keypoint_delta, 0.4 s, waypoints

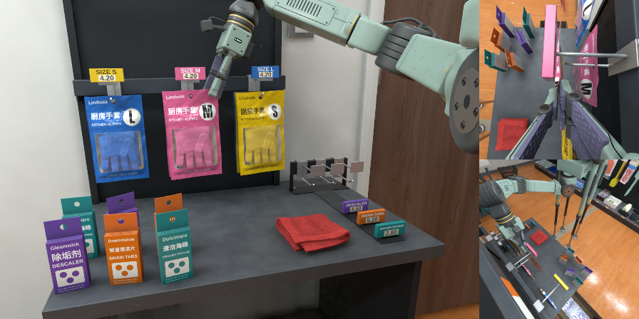R -63 42 801, -41 90 -12, -27 0 96, 1. Base. Camera 1056, 0 26 97, 100 2 0

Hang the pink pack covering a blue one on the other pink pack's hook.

R496505514499500505502500497 B500500500
